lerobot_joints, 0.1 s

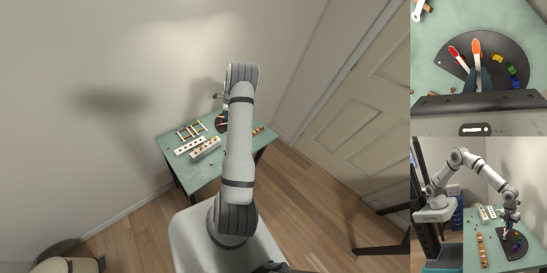R joints 28 48 80 0 52 -82, 623 -297 61, 0 0 -100, 80 -59 0, 9. Torso joints 478. Camera -4 120 706, 60 -25 -76, -39 -92 0
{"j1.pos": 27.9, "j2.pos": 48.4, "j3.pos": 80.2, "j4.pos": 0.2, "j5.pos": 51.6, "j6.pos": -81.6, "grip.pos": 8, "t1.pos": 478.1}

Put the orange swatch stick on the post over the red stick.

{"j1.pos": 27.8, "j2.pos": 48.8, "j3.pos": 79.9, "j4.pos": 0.2, "j5.pos": 51.5, "j6.pos": -81.5, "grip.pos": 0, "t1.pos": 478.1}
